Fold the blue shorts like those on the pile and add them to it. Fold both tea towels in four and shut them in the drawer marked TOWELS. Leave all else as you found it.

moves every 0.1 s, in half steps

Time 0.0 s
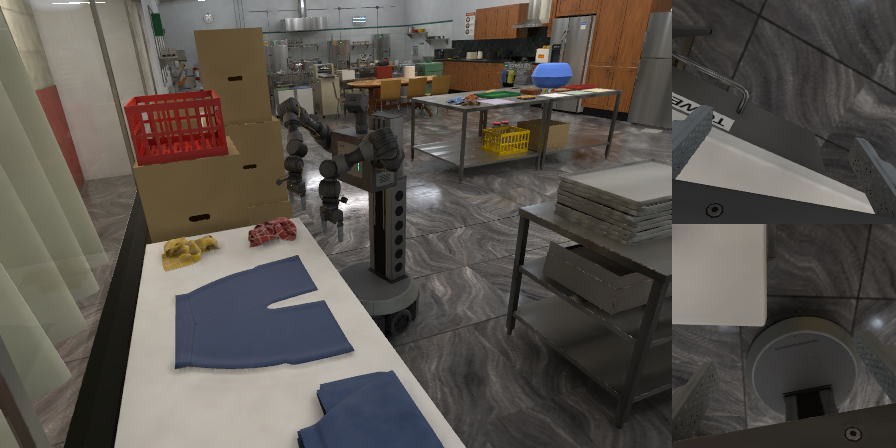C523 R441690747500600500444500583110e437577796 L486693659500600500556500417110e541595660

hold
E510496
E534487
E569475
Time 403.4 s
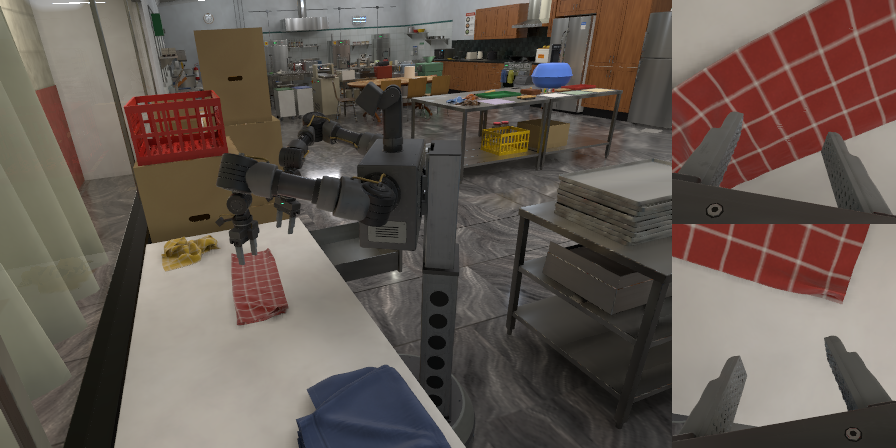C523 R437673637480598494432491573065e472582693 L412674581501600501539499592065e428580527

R483506422497528494503 L474504500499464492504
R484508418499528494500 L474506500499464492500
R485508413499528494503e465506411 L476508500498464490503
R486508407497528492500e468508406 L476508500498464490500
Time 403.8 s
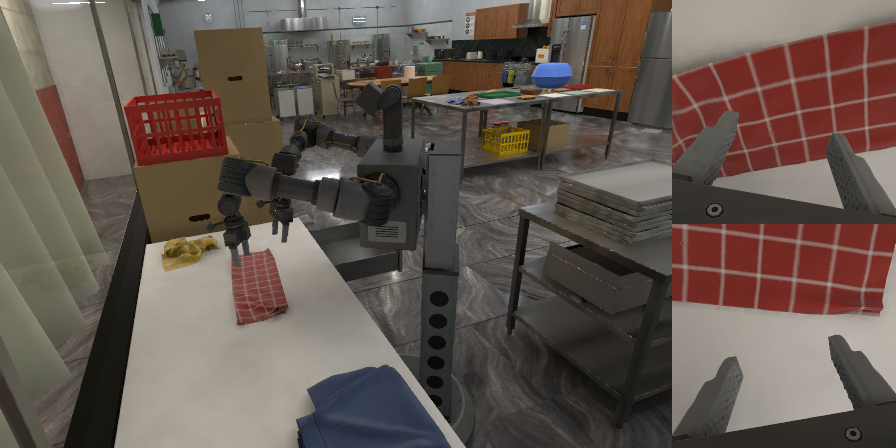C523 R434675621484599496447494585071e464584677 L407675581507600501516498599072e427584529

R486508407497528494500 L476508502498464490500
R488510405497528494500 L476508504498464490500
R488512405497526494504 L478510504498466490503
R489510411497524494500 L481508505499470492500
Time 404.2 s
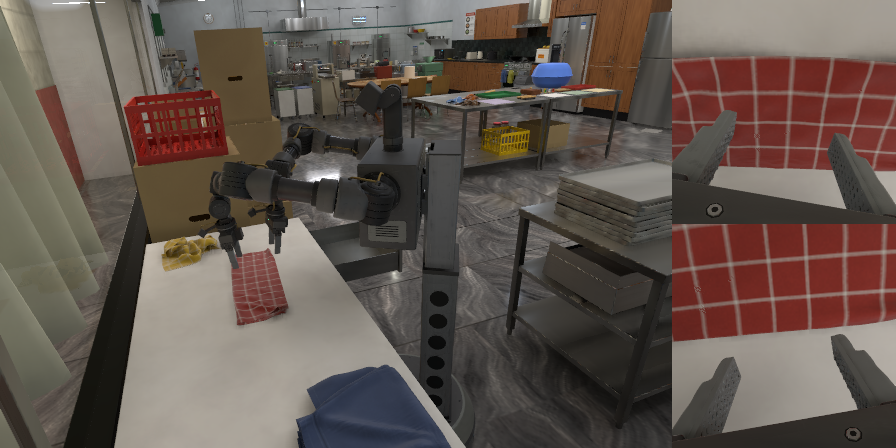C523 R432677603488599497464498593075e459587658 L402677582514599502491499600075e427587533

R492508426499520496500 L486508502499474494500
R494504442499516496500 L488504504499480496500
R497504460500512498500 L492502503499486496500
R496502478
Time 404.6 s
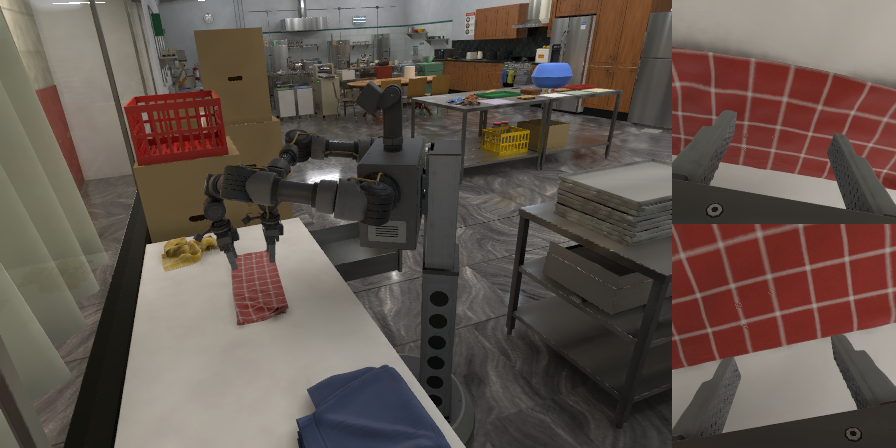C523 R430678591490600498475499597075e458590646 L399678582517598504477500597075e426590535

hold
R498498500498500500500
hold
hold
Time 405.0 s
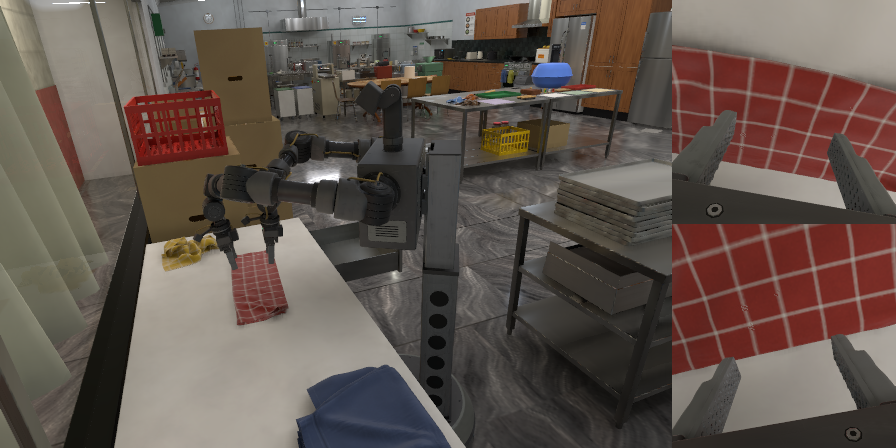C523 R430678590490599498476500597075e458590645 L399678582517598504476500597075e427590535

R500536502e498518498 L500536502
R501570504e495540497 L501570504500498500500
R501586506 L501588504
R499576504 L498576502
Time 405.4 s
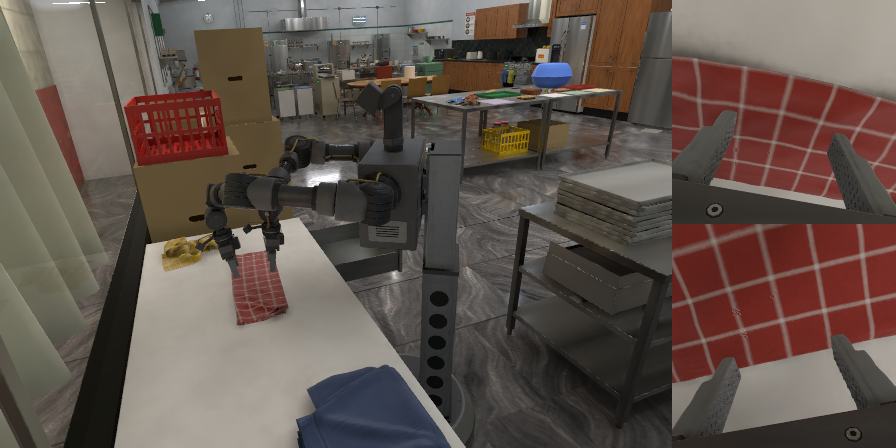C523 R430689590490599498476500597075e458597644 L399689583518598504476501597075e426597537

R500562502 L500560502
R502550502 L502548500
R502536500 L500536500
R500524500 L500526500
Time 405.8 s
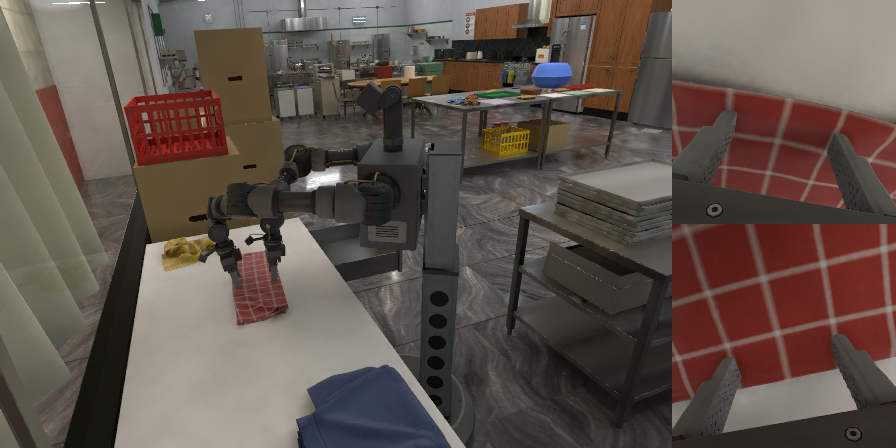C523 R430699591490599497476500597075e457604644 L399699583517598504476501597075e426605539

R500516500 L500516502
R500510500 L500508500
hold
hold
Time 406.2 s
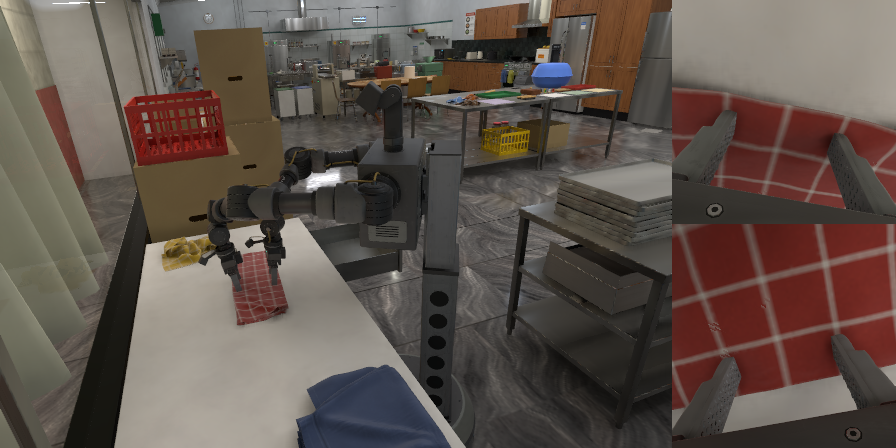C523 R430701591490599498476500597075e457606643 L399701583517598504476500597075e426606539

L500502500
R500504500500498500493 L500502500500500500493
hold
R500504500500500500500
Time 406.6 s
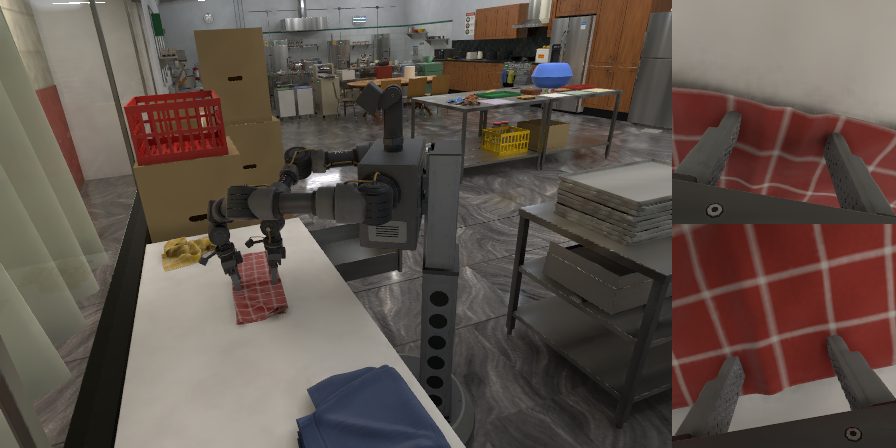C523 R430701591490599498475500597068e457606643 L399701583517598504476500597068e426606539

hold
R500504502500500500492 L500502500500500500492
hold
hold
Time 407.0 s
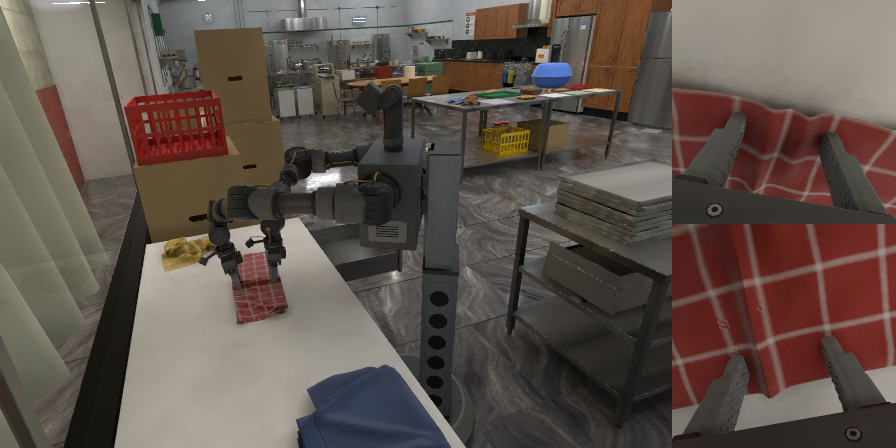C523 R430701591490599497475500597060e457606643 L399701583517598504476500597060e426606538

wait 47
R500504500500500500492 L500502500500500500492
hold
hold
hold
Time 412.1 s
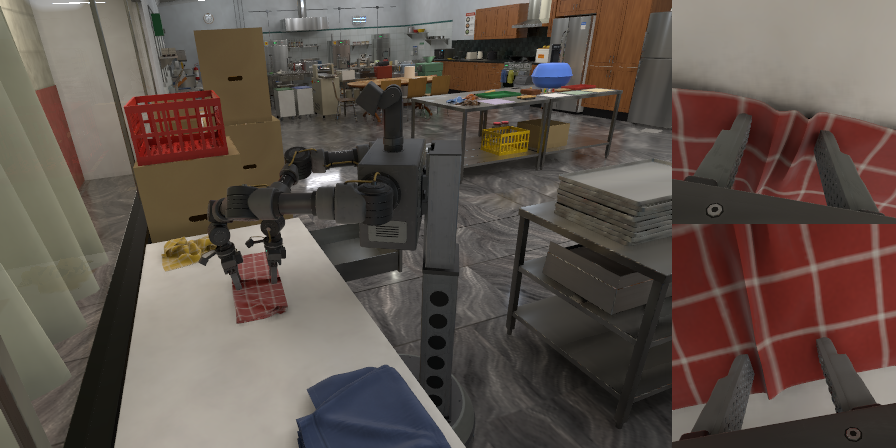C523 R430701591489599497475500597052e457606643 L399701583517599504476500597052e426606538

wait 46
R500504502500500498492 L500502500500500500492
hold
hold
hold
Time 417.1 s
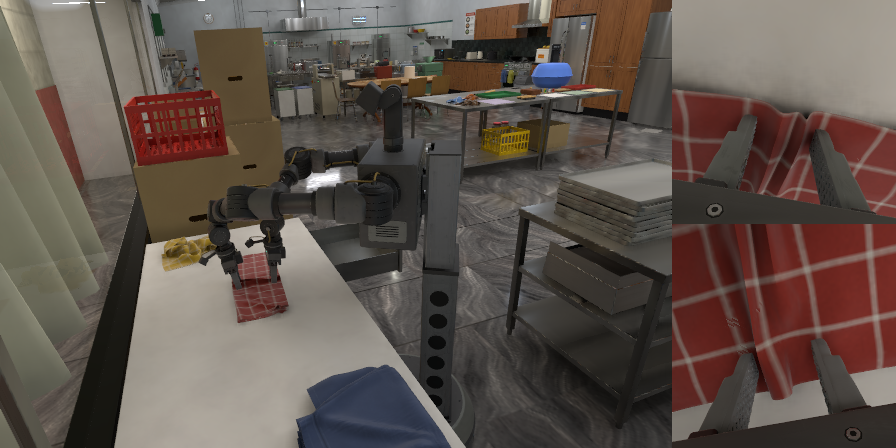C523 R430701591490599497475500597044e457606644 L399701583516599504476500597044e426606538

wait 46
R500504500500500500492 L500502500500500498491
hold
hold
R500504500500500500497
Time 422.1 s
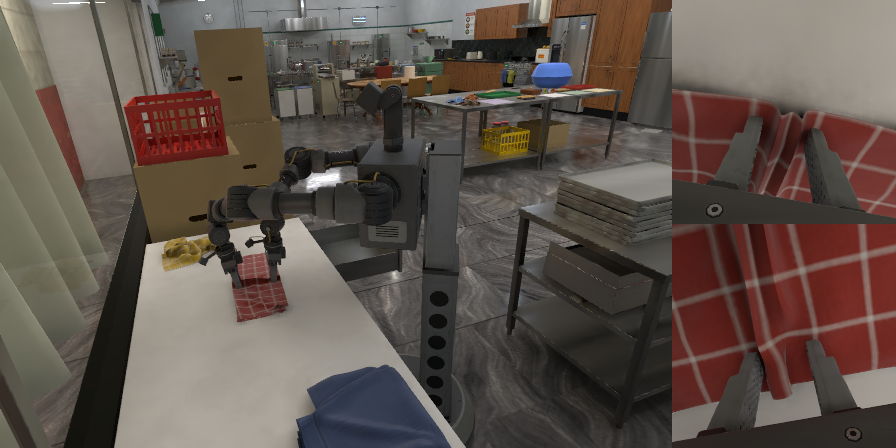C523 R430701591490599497475500597037e457606643 L399701583517598504475500597035e426606539

hold
hold
R500504500500500500494 L500502500500500500492
hold
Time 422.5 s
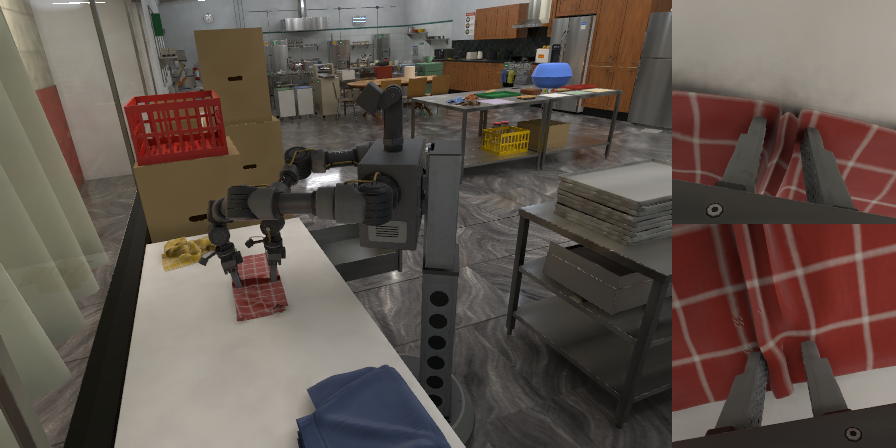C523 R430701591490599497475500597029e457606643 L399701583517598504476500597028e426606539

hold
hold
R500504500500500500490 L498502500500500500492
hold
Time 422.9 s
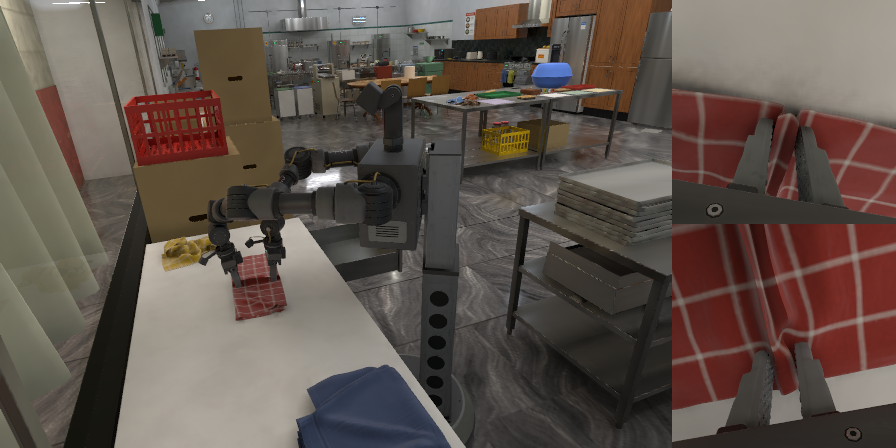C523 R430701591490599497475500597019e457606643 L399701583517598504475500597020e426606539

hold
L500502500
R500504502500502500494 L500502500500500500493
hold
hold
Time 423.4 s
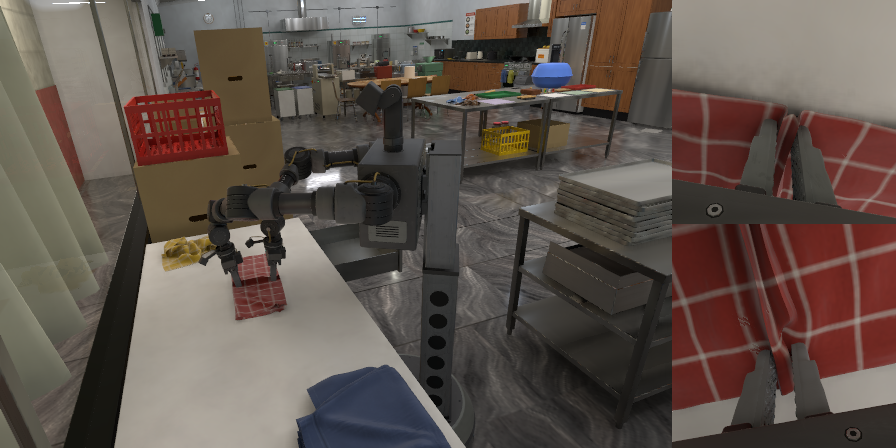C523 R430701591489599497476500597014e457606643 L399701583517598504476500597013e426606539

hold
R500504500500500498493 L498502500500500500493
R500504500500500498493 L498502500500500500493
R502504500500500500494
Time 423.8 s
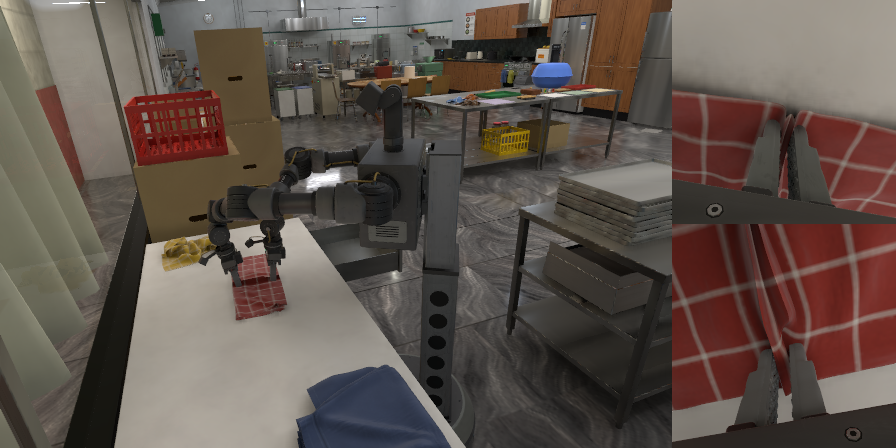C523 R430701591490599497476500597011e457606643 L399701583517598504476500597008e426606539

R502504502502500500495
R500504502502500500495
R500504502500500500495
R500504502500500500495
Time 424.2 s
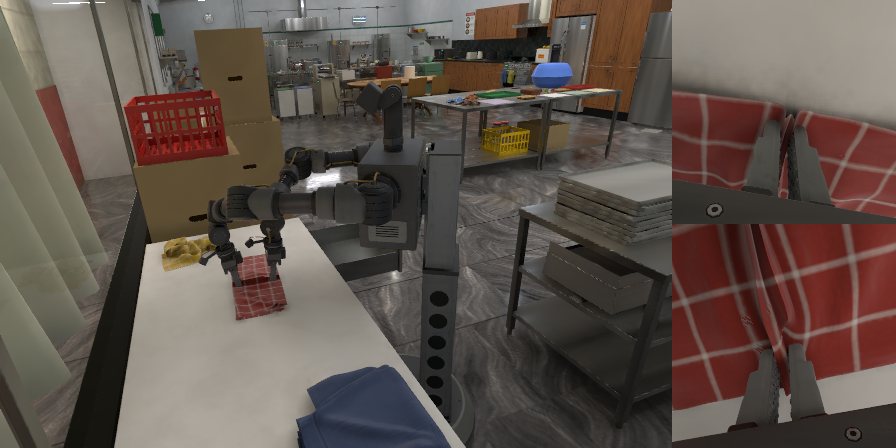C523 R430701591489599498476500597009e457606643 L399701583517598504476500597008e426606539

hold
hold
hold
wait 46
R502494502 L500492498
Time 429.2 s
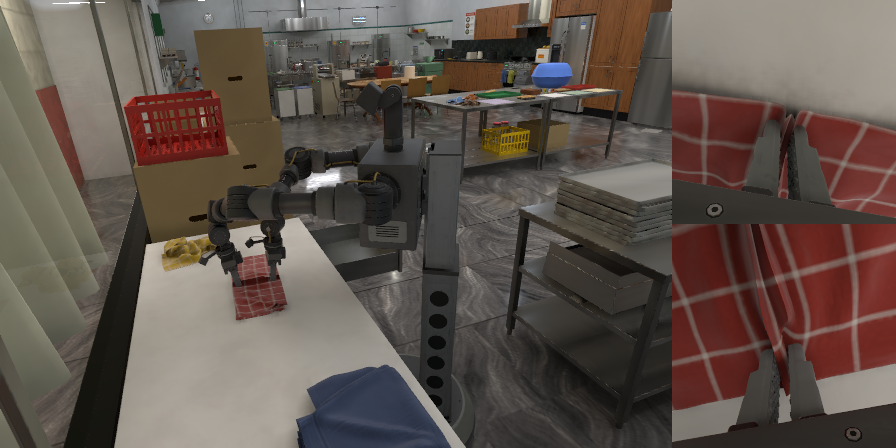C523 R430701591489599498476500597009e457606643 L399701583517598504476500597008e426606539

R502482502 L500482498
R500474500 L498472500
R500472500 L500472502
R502476500 L502474500
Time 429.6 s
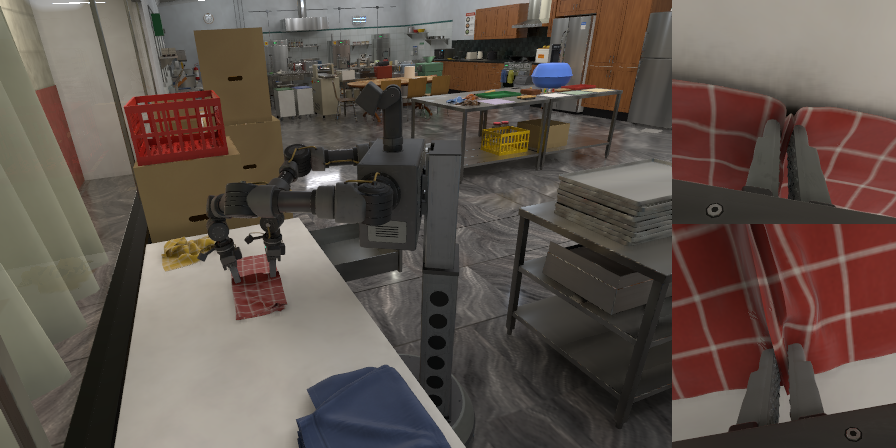C523 R430696591490599498476500597009e457603644 L399696583517598504476500597008e426603538

R500478500 L500480500
R500484500 L500484500
R500488500 L500490500e500488500
Le500488500
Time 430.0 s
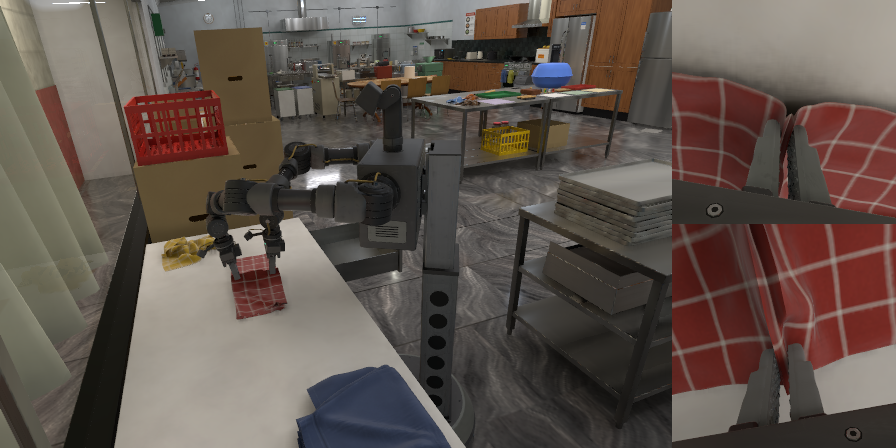C523 R430693591490599498476500597009e457601644 L399693583517598504475500597008e426601537

L500498500
hold
hold
hold
R500474502502498500500 L500474502502500502500
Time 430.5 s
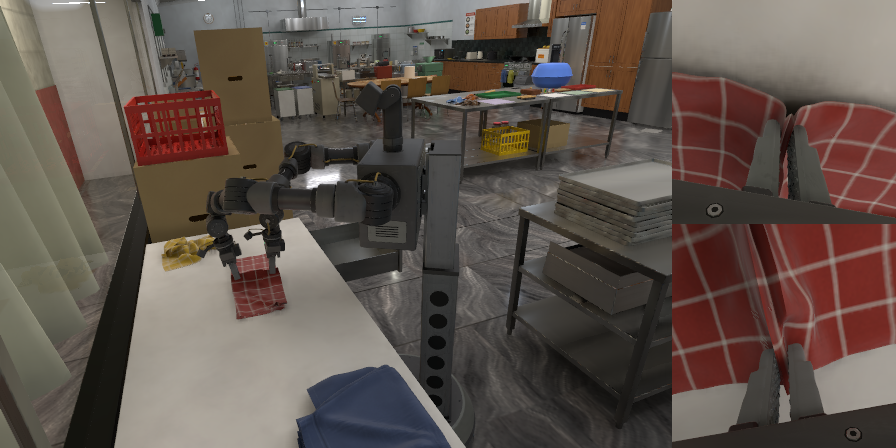C523 R430693591490599498476500597009e457601644 L399693583517598504476500597008e426600537

R503450506504498501500 L501448506504498501500
R503430508506496501500 L501430506505496503500
R504432512506496501500 L505432505505496503500
R502430512506496501500e508442501 L505432507505496503500
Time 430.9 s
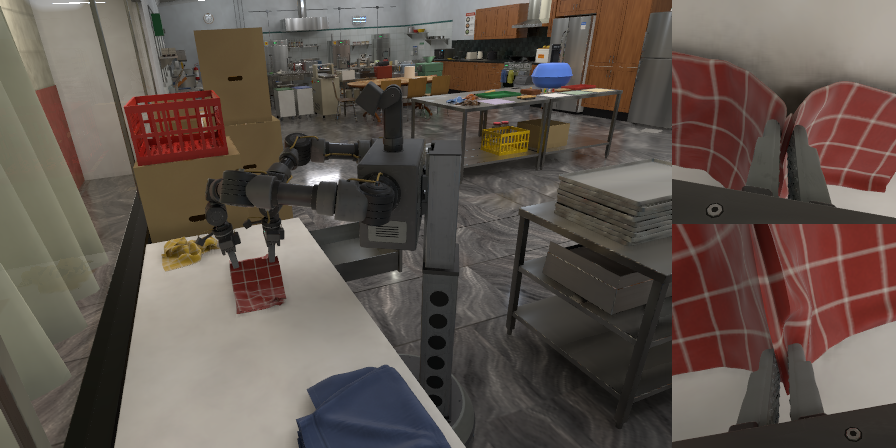C523 R430680592489599501473496596009e458593645 L400680584515599508473496596008e426593533

R500432514506498501500e512430500 L504432510506496501500
R503430516506496501500e516424497 L504430512506496501500
R505430515506496501500e516432501 L506428509507496503500
R505428517509494503500e522426498 L506428511507494505500
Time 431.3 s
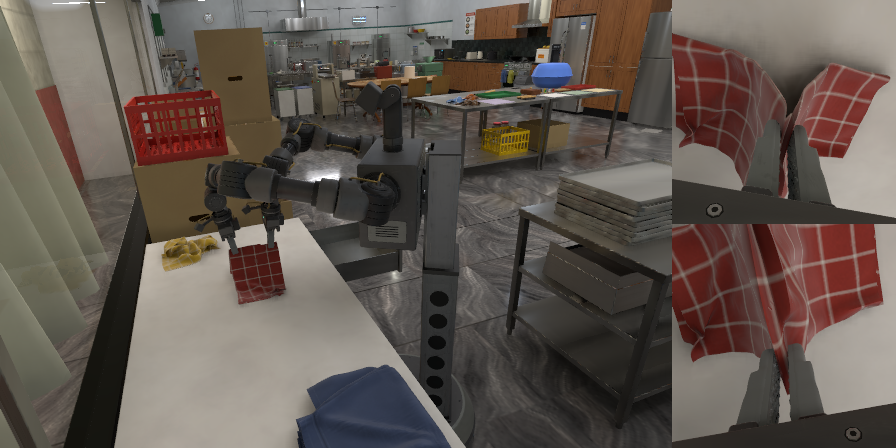C523 R431667595488599505471492595009e461580645 L400667586513598513471491595008e427585529

R503428520509492503500e525424494 L506426513507492505500
R502428524511490504500 L506428513509488505500e512452476
R502428526511488504500 L507426515511488504500e516446473
R503426530513486504500e534428498 L507426517511486504500
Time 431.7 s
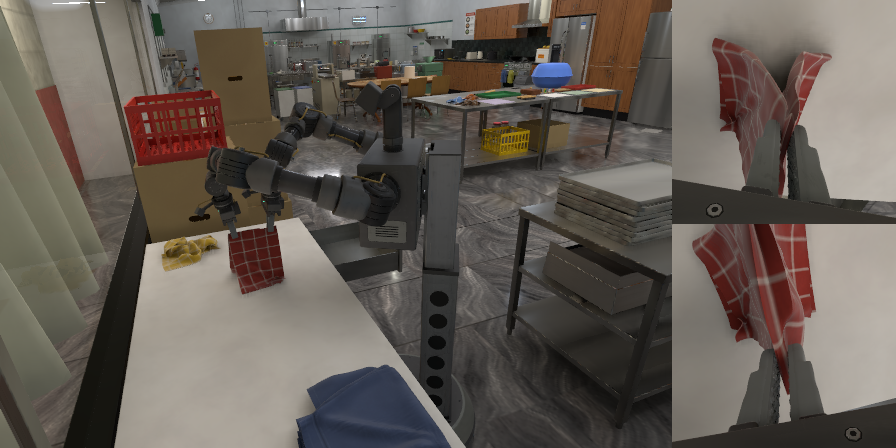C523 R431653600484598510464485592009e466566645 L402652589508598520464485592008e429575524

R503426530513486504500e540426497 L509428517511488504500
R503432530511488504500e536434500 L509434517511488506500
R502444526509492503500 L508444513509490505500
R501458520507494503500 L504456511507492503500
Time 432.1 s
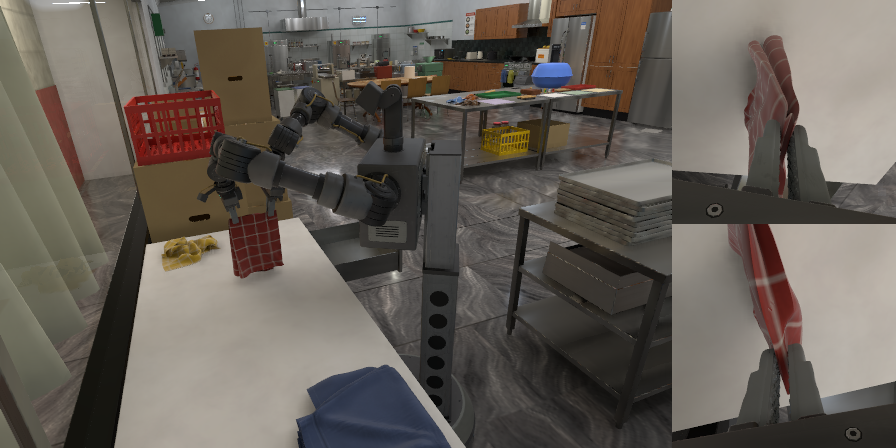C523 R432640605481597516458477588009e472553645 L403640592503596526458477588008e431569520

R500472514504496501500 L501470508504494501500
R499484508 L501484506
L502494502
hold
